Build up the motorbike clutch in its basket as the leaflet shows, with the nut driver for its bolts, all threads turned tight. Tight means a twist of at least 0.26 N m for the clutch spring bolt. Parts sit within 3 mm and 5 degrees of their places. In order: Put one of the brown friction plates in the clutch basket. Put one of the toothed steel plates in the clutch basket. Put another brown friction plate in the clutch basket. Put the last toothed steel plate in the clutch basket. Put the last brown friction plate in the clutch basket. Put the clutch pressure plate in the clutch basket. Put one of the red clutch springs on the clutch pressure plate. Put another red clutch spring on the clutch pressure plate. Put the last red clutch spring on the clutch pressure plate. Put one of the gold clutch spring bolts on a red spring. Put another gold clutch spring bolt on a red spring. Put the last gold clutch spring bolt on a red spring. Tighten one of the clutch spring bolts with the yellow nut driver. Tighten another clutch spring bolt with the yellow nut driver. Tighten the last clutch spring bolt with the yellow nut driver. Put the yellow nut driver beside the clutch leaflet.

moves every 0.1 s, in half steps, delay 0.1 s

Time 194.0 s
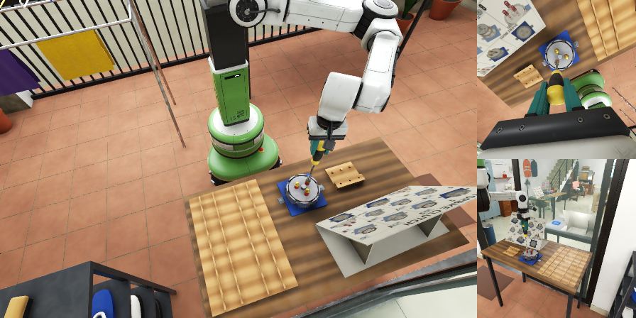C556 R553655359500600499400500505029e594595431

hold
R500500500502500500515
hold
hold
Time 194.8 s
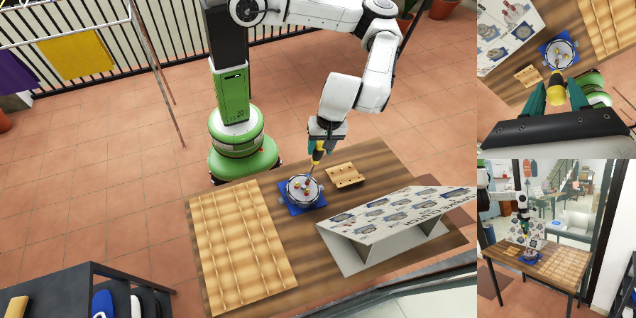C556 R553655359500600500400500505044e594595431

R500500500500458500500
R500498500500414500500
R498498500500390500500
R500500500500386500500e498516502
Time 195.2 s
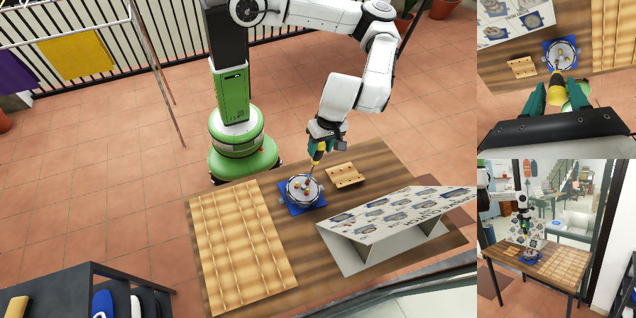C556 R553655359500600500407500464044e594597431

R500500500498384500500
R500498500500384500500
R498498500500386500500
R500500500500386500500
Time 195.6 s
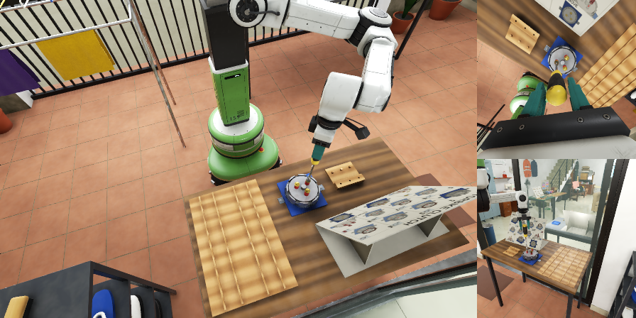C556 R553655359500600500474500403044e592603432

R500500500500384500500e494524502
R500500502502384500500
R500500500500386500500
R500500500500386500500e492524500
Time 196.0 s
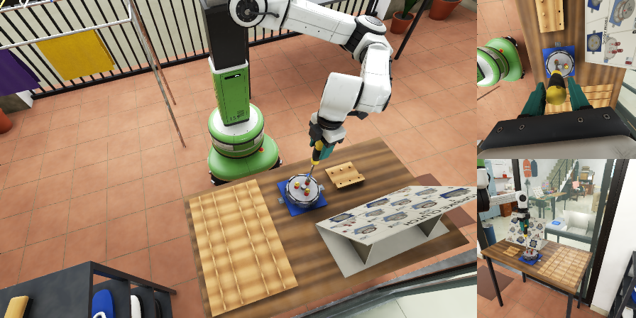C556 R553655359500600500555500417044e591609432

R500500502500384500500e500496498
R500500500502384500500
R500498500500386500500e498504498
R498498500500386500500e502494500
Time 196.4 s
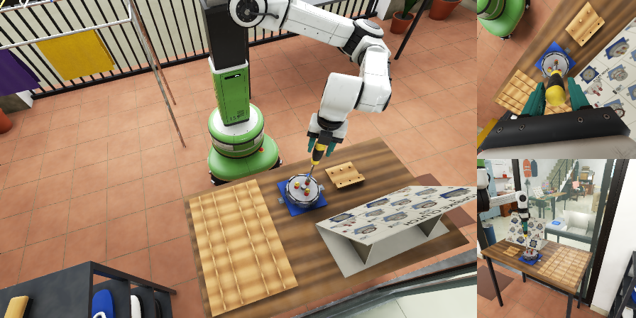C556 R553655359500600500599500486044e590610432

R500498502500384500500
R500500500500384500500e498502498
R498500500500384500500e502494500
R500500500500386500500
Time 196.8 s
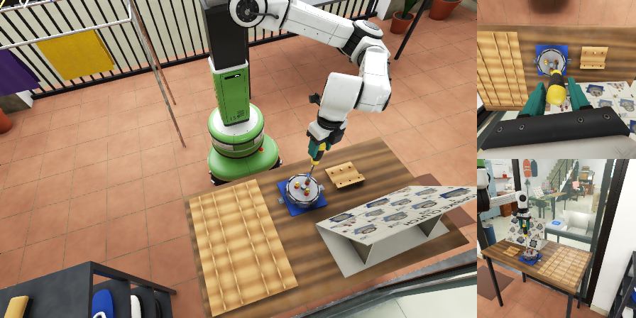C556 R553655359500600500583500556044e590610432

R500500500500388500500e496512500
R500500500500388500500e502496500
R500498500500390500500e500498498
R500500500500390500500e498508502
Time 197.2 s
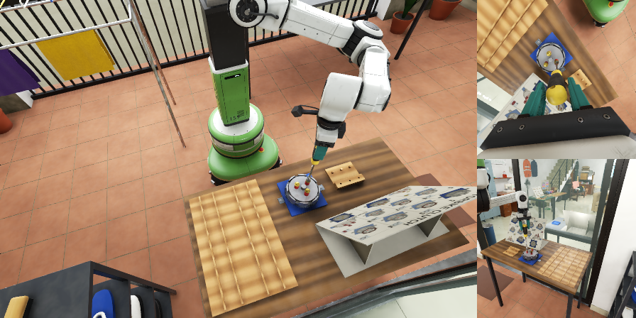C556 R553655359500600500505500600044e590610432

R498500500500390500500e500500500
R500500502500388500500e500502502
R500498500500418500500
R500500500500464500500
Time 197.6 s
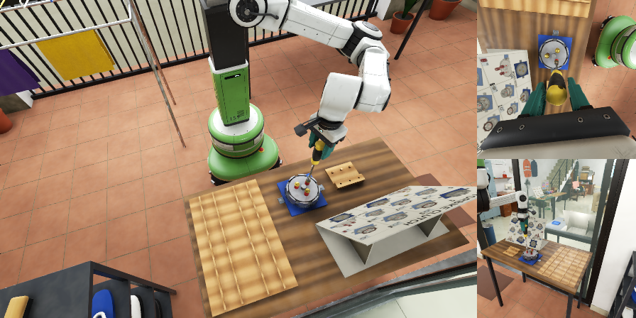C556 R553655359500600500436500577044e590612432

R498500500498492500500
hold
R500498500
R500498500500502500460
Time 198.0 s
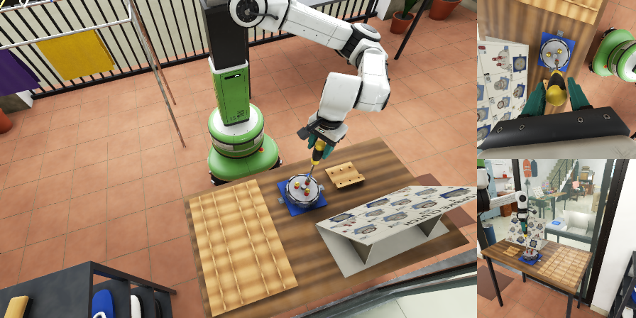C556 R553655359500600499433501575044e590612432

R500498500500500500460
R500500500500500500460
R500500500
R500500500500500500460
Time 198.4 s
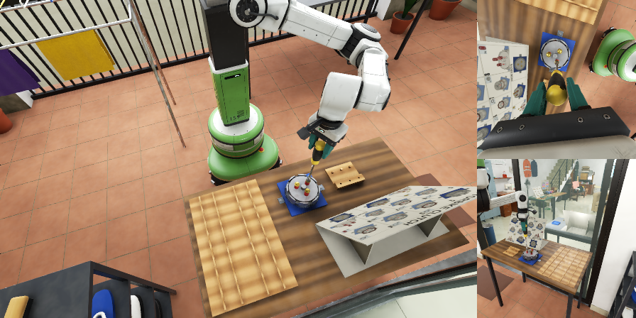C556 R553655359500600499434501575036e590612432

hold
R500498500500514500500
R500498500500556500500e514454499
R500500500500596500500e520438501
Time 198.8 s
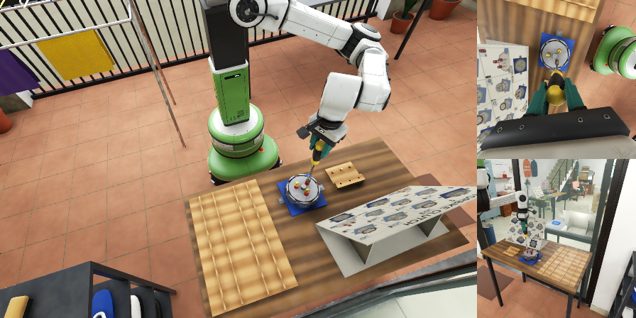C556 R553655359500600499448500585033e591609432

R500500502500612500500
R500500500500614498500e508468496
R500500500500616498500
R500500500500616498500
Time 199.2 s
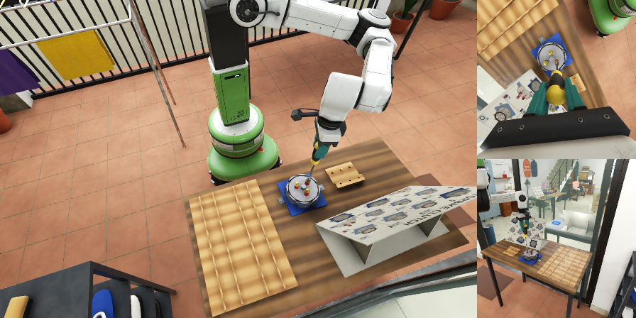C556 R553655359499600500528501596033e593601432

R500500500500616498500e504472492
R500500500500614498500
R502500500500614498500
R500500500498616498500e504476498
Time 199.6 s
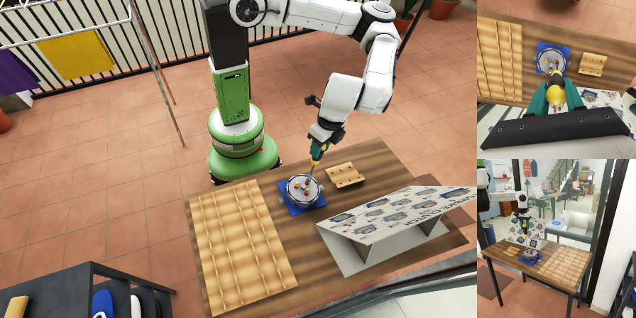C556 R553655359499600501585501553033e594597431

R500500500498616498500
R500500500498616498500e500490496
R500500498498616498500
R500500498498614500500e500500500
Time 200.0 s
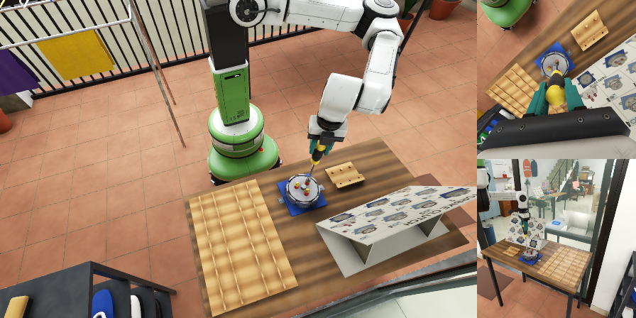C556 R553656359500600501592501461033e594593430

R500500498498614500500
R500500500498616500500e500506504
R500500500498616500500
R500500500498614500500
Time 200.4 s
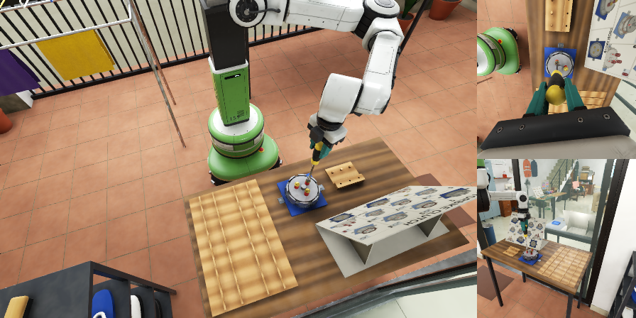C556 R553656359501600501532501405033e594593430

R500500500498614502500e500506506
R500500500498616502500
R498500500498616502500e500508506
R498500500500616500500
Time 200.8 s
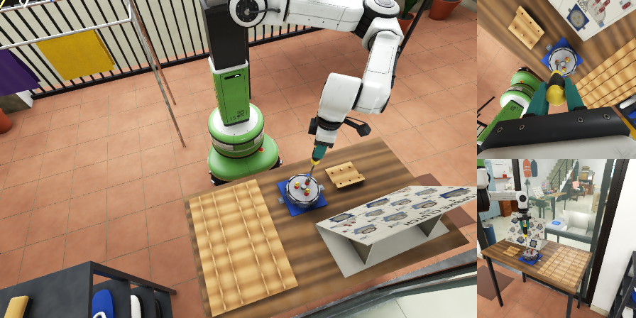C556 R553656359501600500460501408033e594594430

R498500500500616502500e500502502
R500500500500614502500
R500500500500614502500
R498500500500602502500e498512502
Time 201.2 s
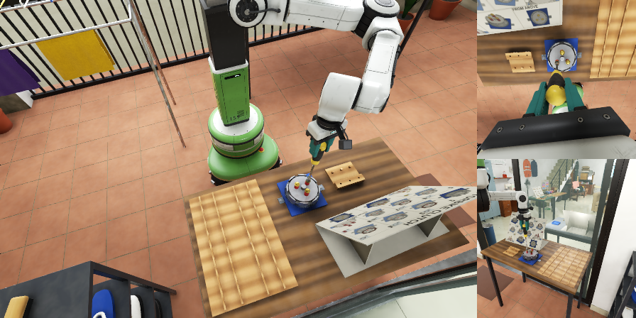C556 R553656359501600499402501479033e594593431

R498500500500560500500
hold
R500500502500502502500
hold
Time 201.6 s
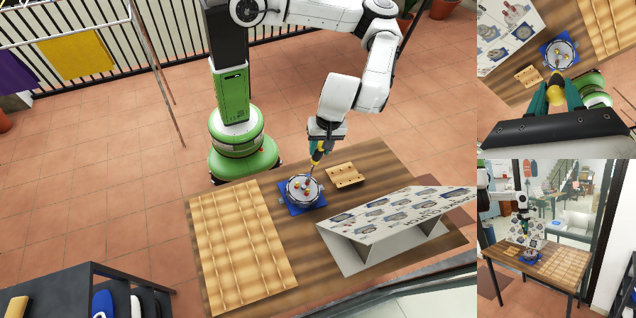C556 R553656359501600499400501505033e594594431

R500500500500500502511
hold
hold
hold
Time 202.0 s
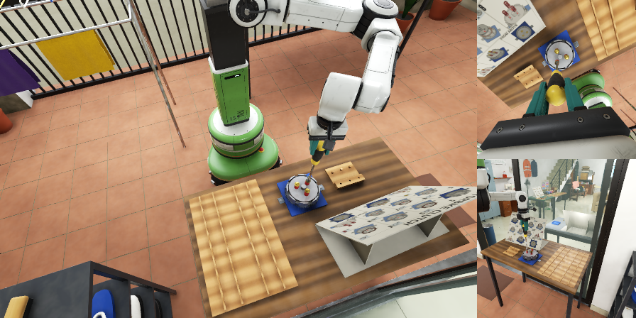C556 R553656359500600499400500505033e594594431

hold
R500500502500500500500
R500498500500498500500
R500498500500466500500
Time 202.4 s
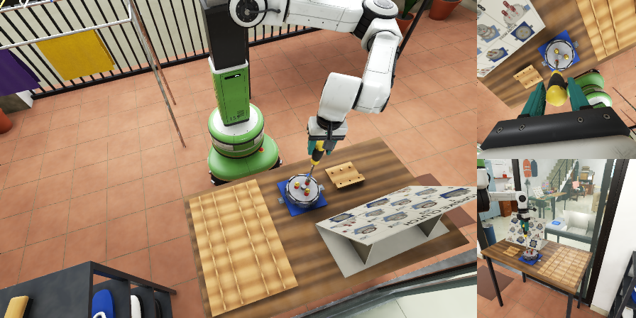C556 R553656359500600499400500504044e594595431

R500500500500422500500
R500500502500394500500
R498498500500386500500e496516498
R500498500500384500500
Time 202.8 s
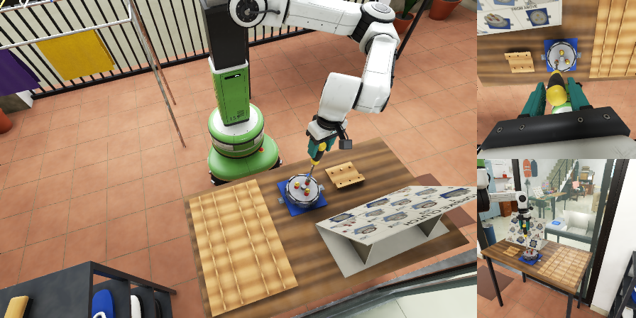C556 R553656359500600500420500441044e593598432

R500500500500384500500
R500500500500384500500
R500500500500386500500e494524500
R500500500500386500500
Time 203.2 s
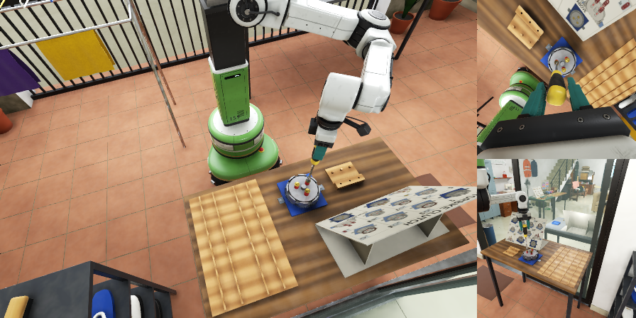C556 R553656359500600500481500402044e592603432

R500500502500384500500
R498498500500384500500e492526498
R498498500500386500500
R500500500500386500500e498504498
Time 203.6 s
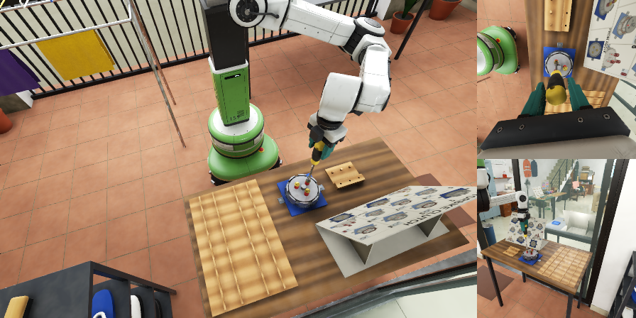C556 R553655359500600500568500427044e590610432

R500500500500384500500e500496498
R500498500500384500500
R498500500500386502500e500502502
R500500500500386500500e502494500
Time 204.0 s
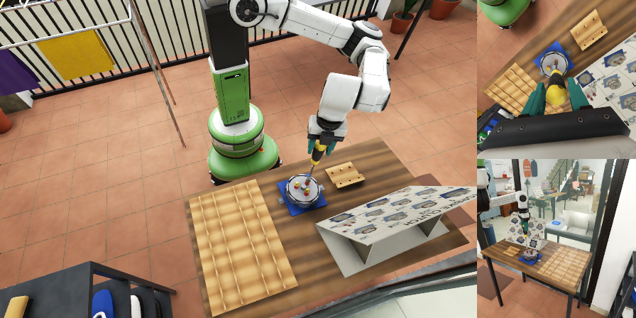C556 R553656359500600500600500503044e590610432

R502500502502384500500e500500500
R500500500500384500500e502496500
R500500500500386500500
R500498500500388500500e496514502
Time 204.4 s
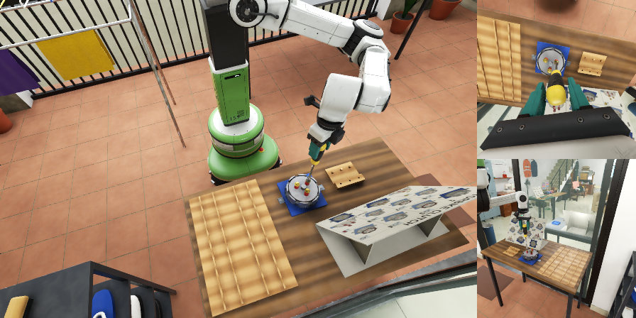C556 R553656359500600500572500569044e590610432

R498498500500388500500e500500500
R500500500500390500500e502496502
R500500500500390500500e498508502
R500500500500390500500e500500500
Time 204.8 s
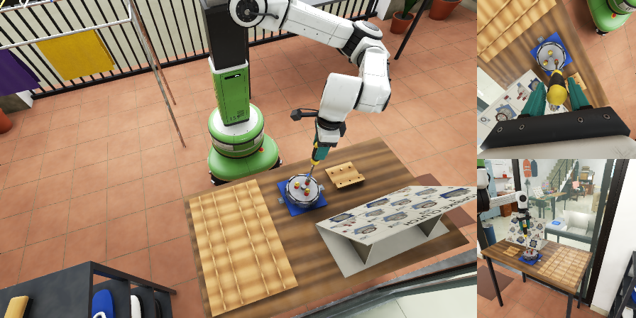C556 R553656359500600500489500599044e590611432

R498500500500390500500e502498502
R500498500500410500500
R500498500500452500500
hold
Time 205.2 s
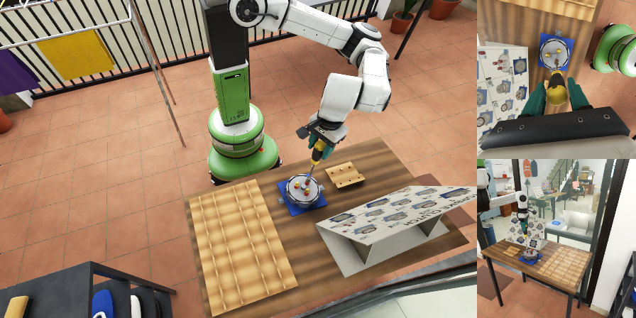C556 R553656359500600500434500575044e589612432

hold
R498500500498502500460
R500500500498502500460
R500500502500500500460
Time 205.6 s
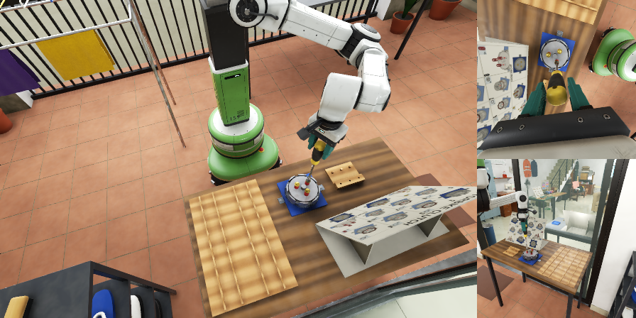C556 R553656359500600499434500575044e589612432

hold
hold
R500498500500500500464
hold
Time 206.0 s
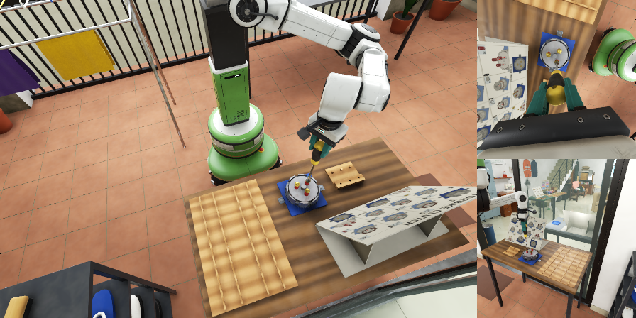C556 R553656359500600500434500575032e589612432

hold
R500498500500506500500
R500500500500540500500e512462499
R500500500500582500500e518442499
R500500500500604500500
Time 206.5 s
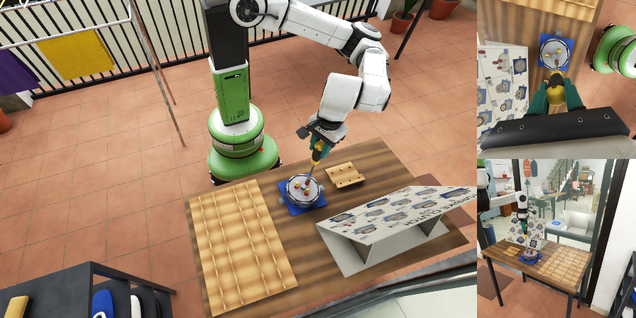C556 R553656359500600500443500582032e590610432

R500500500500610498500e508468496
R498500500500612498500
R500500500498610500500
R500500500500610500500e506474498
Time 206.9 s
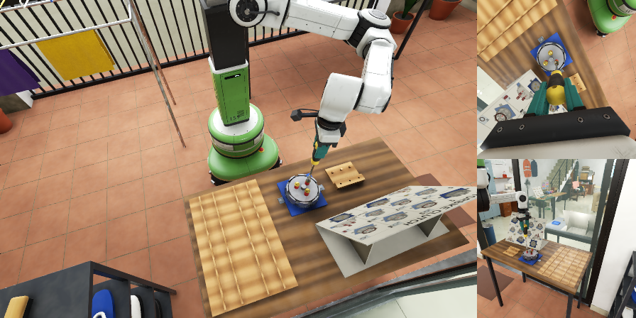C556 R553656359499600500518500598031e593602432

R500500500500610500500
R500500500498612498500
R500500500498612500500e504476498
R500500500498610500500
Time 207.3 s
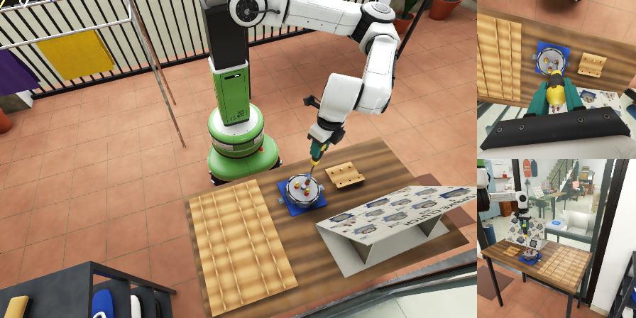C556 R553656359500600501589500546031e594596431

R500500500498610500500
R498500500498610500500e500498500
R500500500500610500500
R500500500500610500500e500502500
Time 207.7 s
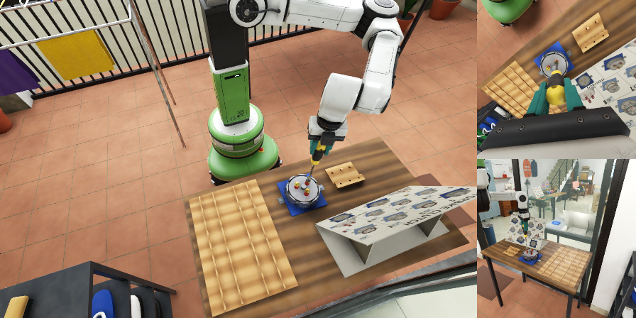C556 R553656359500600501595500468031e594594430

R500500500500608500500
R500500500498586500500
R500500500500558500500
R500500500500544500500
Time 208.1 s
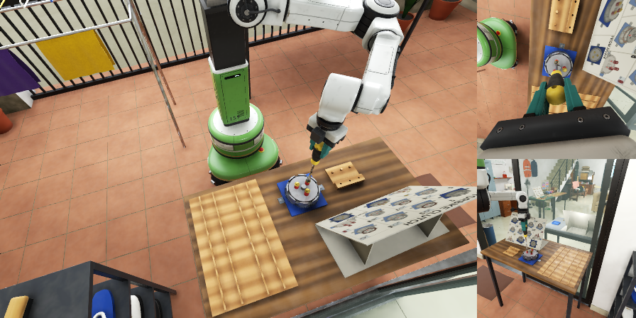C556 R553656359500600500553500415031e594593431

R498500500500540500500e500506502
R498500500500540500500
R500500500500542500500
R500500500500542500500
